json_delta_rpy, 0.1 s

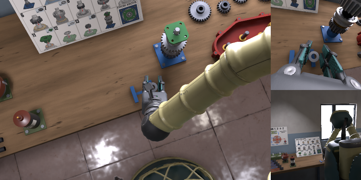R 573 -44 802, 67 -24 -71, -34 -94 0, 35. Base. Camera 377 84 1822, 19 -6 -98, -32 -95 0

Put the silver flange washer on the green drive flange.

{"arm": {"position": {"x": 1.7, "y": -1.8, "z": 18.6}, "rotation": {"roll": 0.0, "pitch": 0.0, "yaw": 0.5}, "grip": 0.22}}
